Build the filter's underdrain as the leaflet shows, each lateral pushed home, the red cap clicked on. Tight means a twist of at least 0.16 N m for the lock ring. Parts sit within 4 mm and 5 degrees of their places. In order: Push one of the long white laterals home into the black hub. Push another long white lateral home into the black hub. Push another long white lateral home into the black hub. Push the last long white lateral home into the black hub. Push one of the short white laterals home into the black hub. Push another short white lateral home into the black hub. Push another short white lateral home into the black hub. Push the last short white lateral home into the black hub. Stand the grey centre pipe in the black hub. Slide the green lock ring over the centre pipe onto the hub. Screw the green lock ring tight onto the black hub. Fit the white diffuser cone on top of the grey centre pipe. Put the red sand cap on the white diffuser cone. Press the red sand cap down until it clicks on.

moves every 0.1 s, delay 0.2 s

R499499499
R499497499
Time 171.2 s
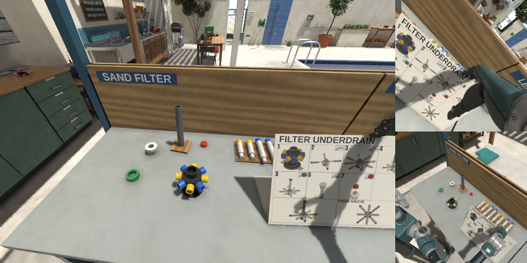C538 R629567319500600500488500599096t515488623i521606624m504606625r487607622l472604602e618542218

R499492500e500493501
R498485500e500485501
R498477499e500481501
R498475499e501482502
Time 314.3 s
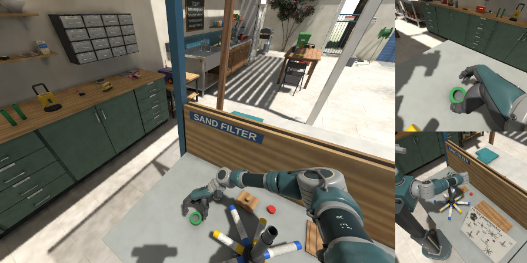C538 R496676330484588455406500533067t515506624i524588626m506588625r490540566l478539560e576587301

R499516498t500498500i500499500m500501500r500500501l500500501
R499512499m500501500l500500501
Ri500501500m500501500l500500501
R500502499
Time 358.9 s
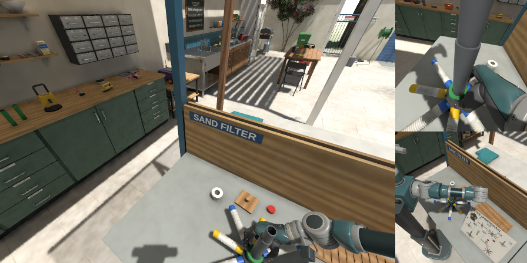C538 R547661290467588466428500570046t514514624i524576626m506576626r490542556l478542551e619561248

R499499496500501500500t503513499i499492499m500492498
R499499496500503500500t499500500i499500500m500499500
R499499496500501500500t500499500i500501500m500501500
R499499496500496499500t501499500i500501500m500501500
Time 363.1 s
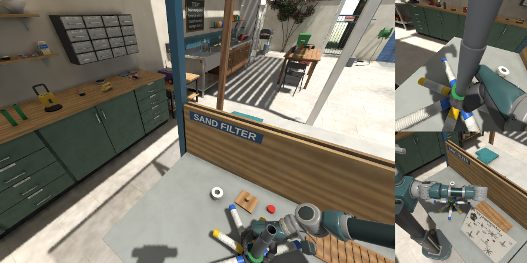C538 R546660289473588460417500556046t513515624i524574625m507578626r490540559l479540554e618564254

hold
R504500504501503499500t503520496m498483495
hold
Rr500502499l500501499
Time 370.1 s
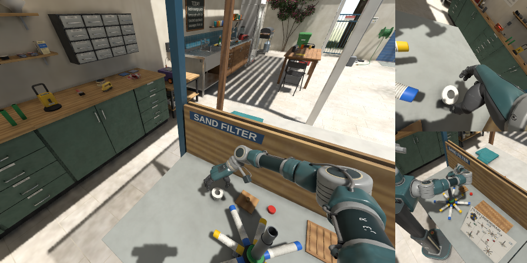C538 R523667357500600500400500495075t515502624i524592625m506592626r490540566l478539560e583583298

hold
hold
hold
hold
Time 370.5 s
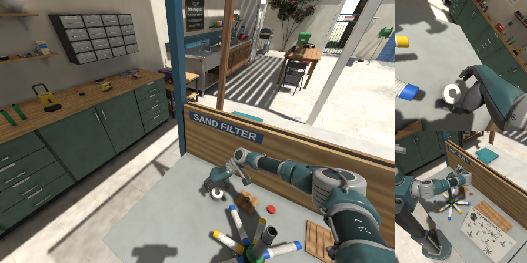C538 R523670357500600500400500495075t515502624i524592625m506592626r490540566l478539560e582585298

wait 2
R500507498t500503500i500497500m500497500
R501514497t500504500m500498499
R501519497t500513500i499493500m500494499r500500498l500501498
R501518498t500503500i500498500m500499500r499500500l501500500
R500515498500500500500t500498500i500501500
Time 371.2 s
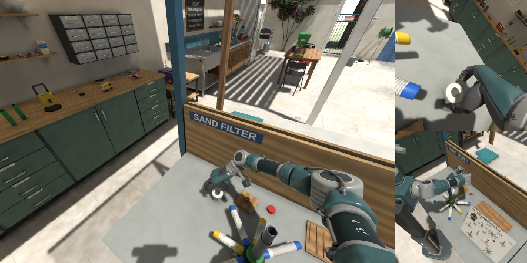C538 R523673357500600500400500495069t515505624i524589625m506589625r490540566l478539560e581586298

R500510498i500502500r500500501l500500501
R499505499i500501500
hold
hold
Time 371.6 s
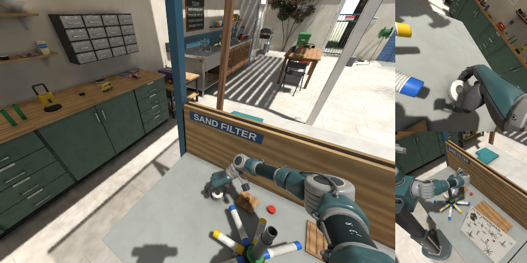C538 R524679357500600500400500495067t515506624i524588625m506588625r490540566l479539559e578590298

hold
hold
hold
R500498499
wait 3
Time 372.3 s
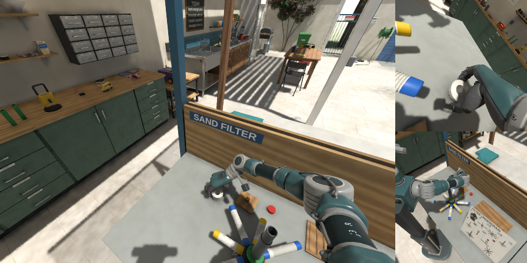C538 R524679357500600500400500495068t515506624i524588625m506588625r490540566l478539560e578591298

Rt500505500i500495500m500495500
hold
Ri500495500m500495500
Rt500504500i500495500m500495500
Rt500504500i500495500m500495500
Rt500504500i500495500m500495500
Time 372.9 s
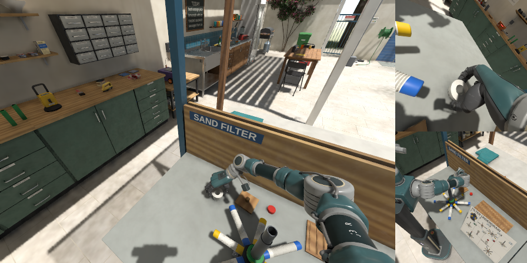C538 R524679357500600500400500495059t515510624i523583625m506584625r490540566l478539560e578591298

Rt499500500i500499500m500499500
Rt500506500i500498500m500498500r500500499l501500499
Rt501512499i500496500m500496499r500500497l501500497
Rt501516498i499494499m500494498
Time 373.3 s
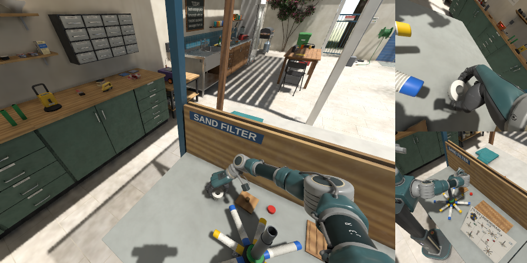C538 R524679357500600500400500495054t515511625i524580625m506580626r490540566l478539560e578591298

R499494498t501514498i499493499m500493498r500500497l501500497
R499483497t501515498i499491499m500491498r500500497l500500498e507489501
R501466493500499500500l500500498e517478499
R504448487500498500500r500500497l500500498e527469495
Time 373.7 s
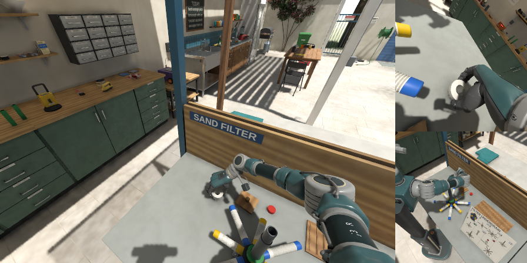C538 R524678357500600500400500495051t515513624i524580625m506580625r490540562l479539556e579590298

R507437479500496500500l500501498e534466488
R509434471500495500500r500501497l500501498e535464484
R510436465499494500500e534466479
R511438461499493500500l500501498e532470475
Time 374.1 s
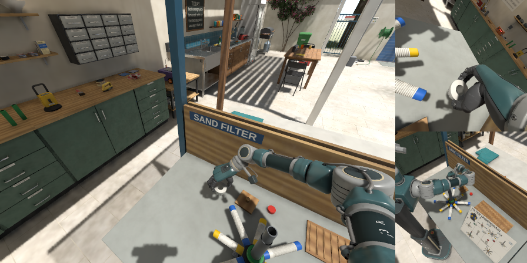C538 R526657351500600501400500491051t515513624i524579625m506579625r490540559l479540553e589579295

R513440457499492500500r499501498e531475470
R514442454499492500500e530477466
R515444452499491500500e527479465
R515446451499491500500r500502499l500501500
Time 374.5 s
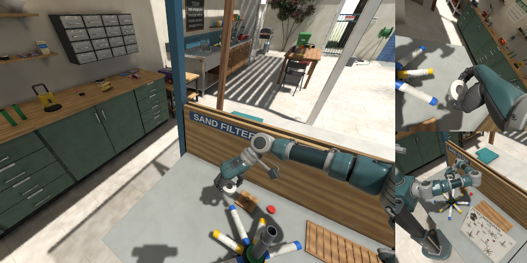C538 R530632335500600501402500481051t515513624i524579625m506579625r490541557l478541551e603566284

R515447450499490500500
R515447449499490500500
R515451450499491500500
R515457452499491500500
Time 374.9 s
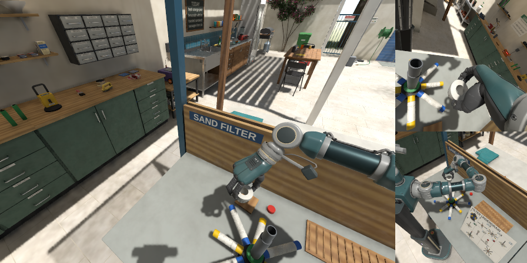C538 R536611316500600501405500469051t515513624i524579625m506579625r490543556l478542551e612558270

R512470460499492500500
R508485471499494500500
R504496483
hold
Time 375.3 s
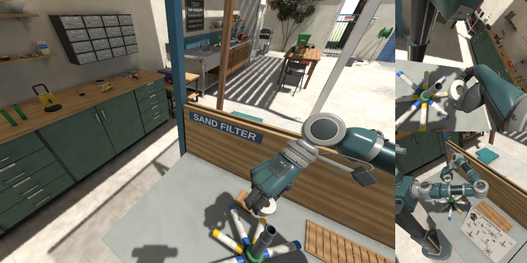C538 R542596299500600501409500459051t515513624i524579625m506579625r490543556l478542551e618555256

R500500497
hold
hold
hold
hold
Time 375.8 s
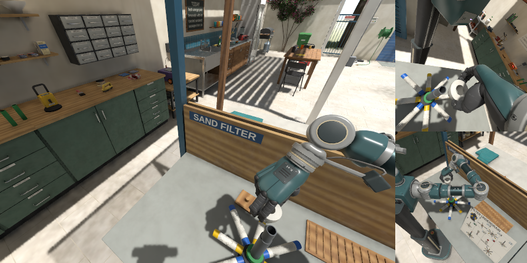C538 R543596296500600500410500457051t515513624i524579625m506579625r490543556l478542551e619555252

hold
hold
hold
R498500499
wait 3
R502503493
R504507487
R506511483
